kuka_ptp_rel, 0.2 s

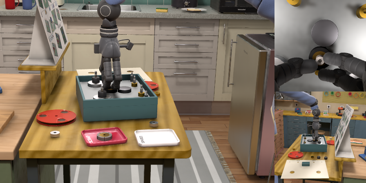R joints 121 19 -117 106 -67 24 56, 726 -11 71, 0 0 -100, -48 88 0, 4, tips 0 -16 159, 15 14 160, -15 7 158. Torso joints 549. Base. Camera 355 1443 512, 18 -94 -29, -98 -19 2

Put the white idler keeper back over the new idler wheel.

GRIP(8.7)
SET_thumb({thumb_x 0.0, thumb_y -4.0, thumb_z 0.0})
SET_index({index_x 0.0, index_y 4.0, index_z 0.0})
SET_middle({middle_x 0.0, middle_y 3.3, middle_z 0.1})
